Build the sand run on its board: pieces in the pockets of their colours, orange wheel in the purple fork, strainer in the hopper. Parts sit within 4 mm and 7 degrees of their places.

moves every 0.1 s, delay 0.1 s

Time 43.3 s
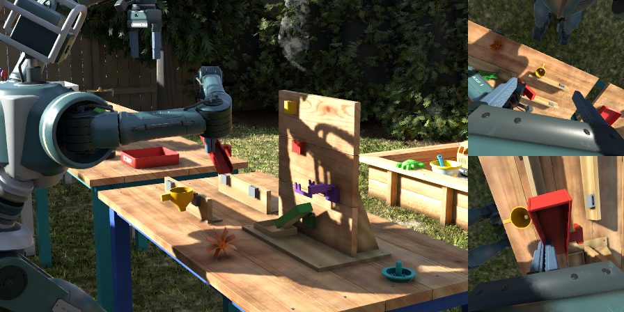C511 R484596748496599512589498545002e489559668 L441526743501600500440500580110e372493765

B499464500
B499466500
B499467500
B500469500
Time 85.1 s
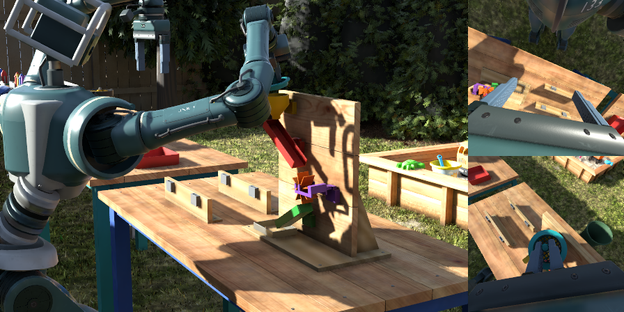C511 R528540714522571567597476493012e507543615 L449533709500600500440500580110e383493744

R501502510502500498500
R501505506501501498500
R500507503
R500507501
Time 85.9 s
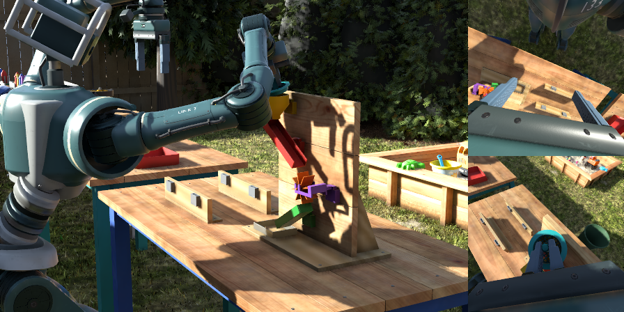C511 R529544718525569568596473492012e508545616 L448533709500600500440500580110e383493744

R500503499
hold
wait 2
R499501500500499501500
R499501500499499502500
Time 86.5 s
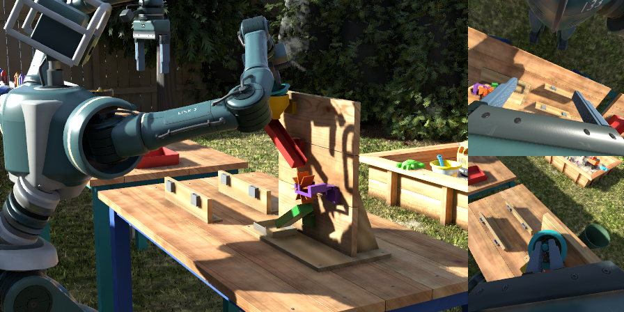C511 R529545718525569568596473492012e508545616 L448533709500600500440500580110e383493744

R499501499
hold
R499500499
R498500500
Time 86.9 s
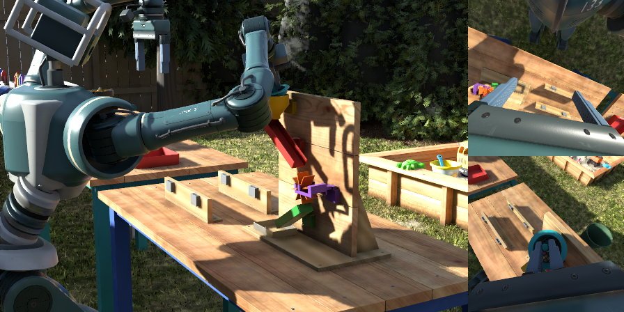C511 R528546717523570568597475493012e508545616 L448533709500600500440500580110e383493744

R498500500
hold
R499500499
R498500499
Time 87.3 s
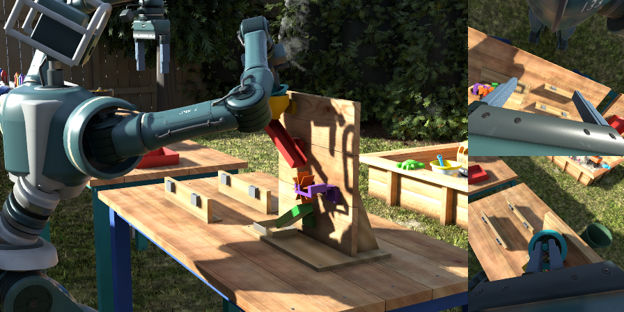C511 R528546717523570568596475493012e508545616 L449533709500600500440500580110e383493744

R500500500
hold
hold
hold
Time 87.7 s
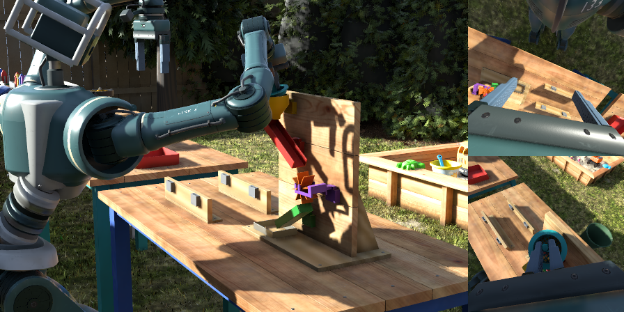C511 R528546717523570568597475493012e508545616 L449533709500600500440500580110e383493744

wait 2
R500501500498500504500
R500502500496501508500
R500503500495500509500
R500503500496500509500
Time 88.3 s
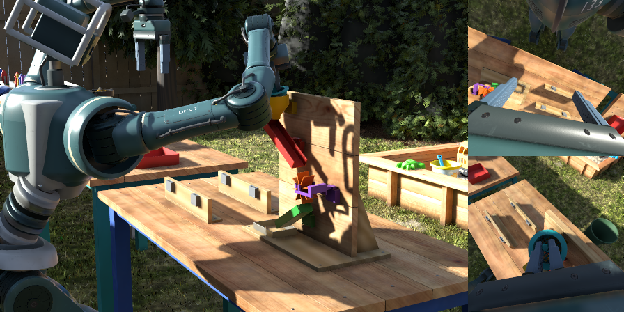C511 R528546717518574565598482493012e508545618 L449533709500600500440500580110e383493744

R500503500496500509500
R501504500496500508500
R501504500496500507500
R501504501497500505500
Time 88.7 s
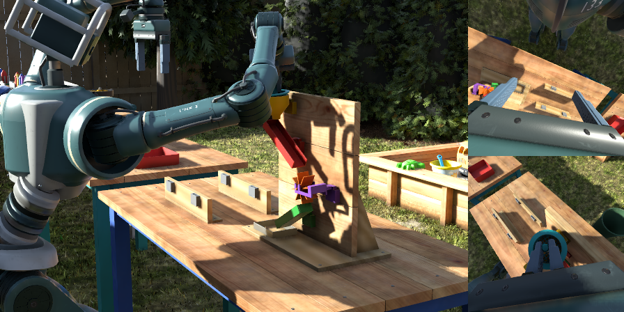C511 R528548718508579561600494494012e508544622 L449533709500600500440500580110e383492744

hold
hold
hold
hold
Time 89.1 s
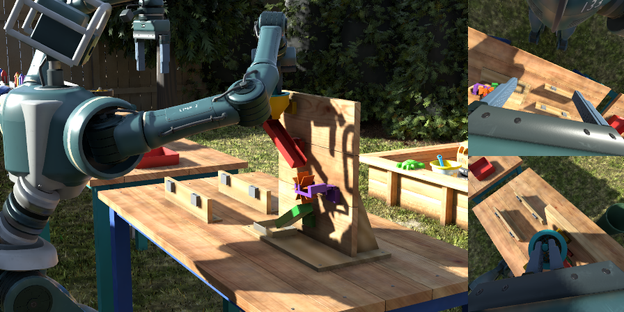C511 R529549718506580559600497495012e508544624 L449533709500600500440500580110e383493744

hold
R500500500500500500510
hold
hold
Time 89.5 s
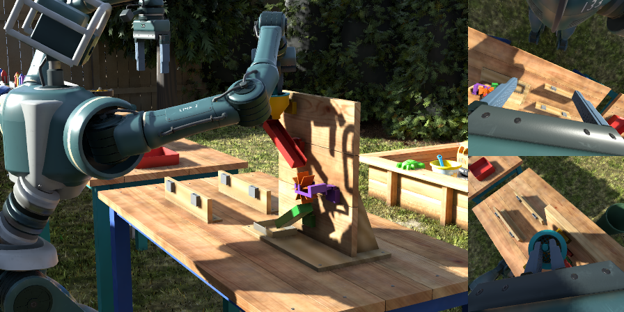C511 R529549718506580559600497495019e508544624 L448533709500600500440500580110e383493744

hold
R500498498
R500493495
R500488491500500500540
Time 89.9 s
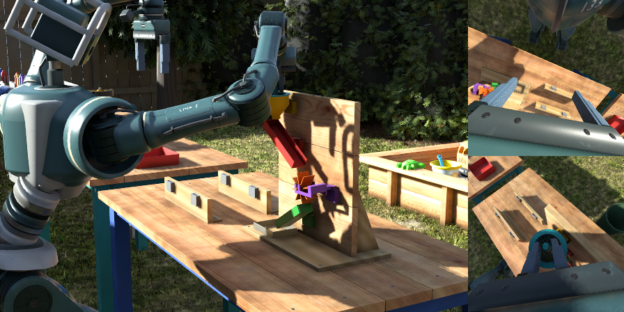C511 R529548717506580559600497495022e508544624 L449533709500600500440500580110e383493744

R499484487500500500540
R496481485500500500540
R489481483500500500540
R481482482500500500540
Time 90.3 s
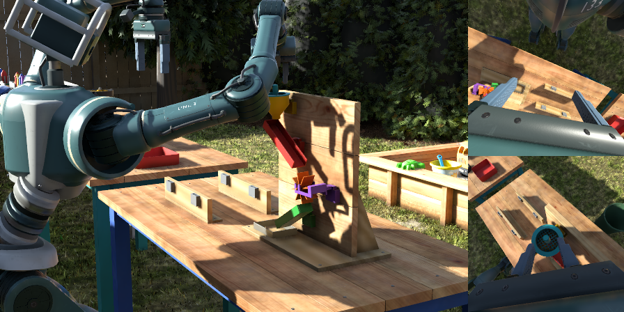C511 R527541712506580559600497495049e508541621 L449533709500600500440500580110e383493744

R472482478500500500540
R468482476500500500540
R470486479500500500538
R476491484
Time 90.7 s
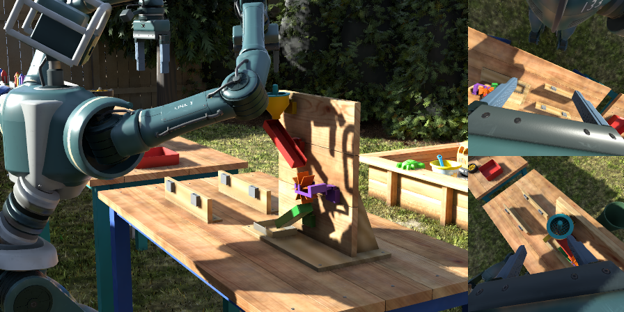C511 R515533702506580559600497494085e506538615 L448533709500600500440500580110e383493744

R483495489
R490497493
hold
hold
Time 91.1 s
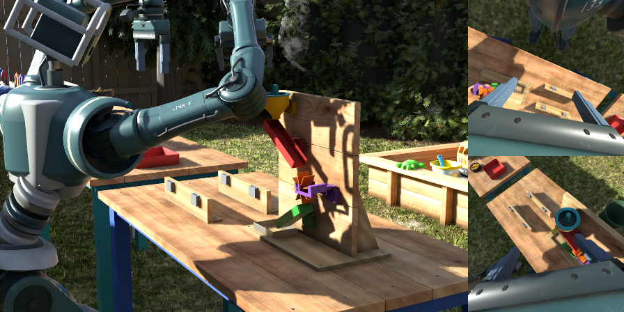C511 R509530698506580559600497495110e505538611 L448533709500600500440500580110e383493744

hold
hold
hold
hold
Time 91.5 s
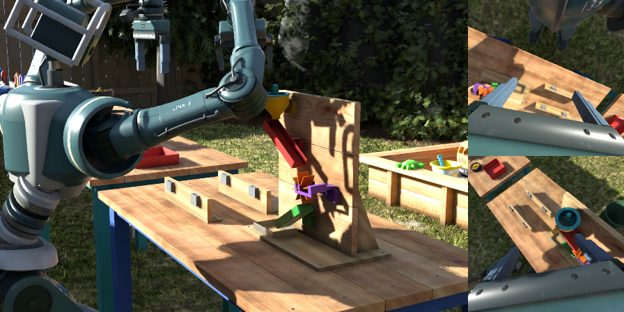C511 R509531698506580559600497495110e505538611 L448533709500600500440500580110e383493744

hold
hold
hold
hold
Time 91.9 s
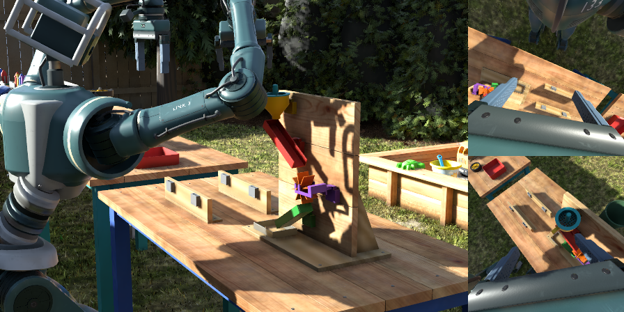C511 R509531698506580559600497495110e505538611 L448533709500600500440500580110e383493744

done
